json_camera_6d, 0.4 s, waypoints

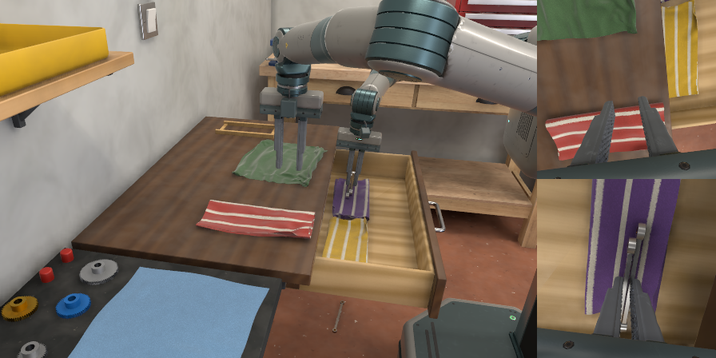R 265 5 1389, -6 89 46, -97 -16 17, 11. L 47 -36 994, -1 89 45, 98 11 -19, 34. Base. Camera 1333, 1 -89 -45
{"right": {"position": [0.265, 0.005, 1.389], "rotation": [-0.220, 0.434, -0.874, -0.973, -0.155, 0.168], "gripper": 0.011}, "left": {"position": [0.047, -0.036, 0.994], "rotation": [0.217, -0.436, 0.873, 0.976, 0.109, -0.188], "gripper": 0.034}, "base": [0.000, 0.000, 0.000]}

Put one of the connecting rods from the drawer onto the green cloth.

{"right": {"position": [0.266, 0.009, 1.391], "rotation": [-0.215, 0.439, -0.872, -0.975, -0.146, 0.167], "gripper": 0.000}, "left": {"position": [0.047, -0.037, 0.995], "rotation": [0.217, -0.436, 0.874, 0.976, 0.108, -0.188], "gripper": 0.034}, "base": [0.000, 0.000, 0.000]}
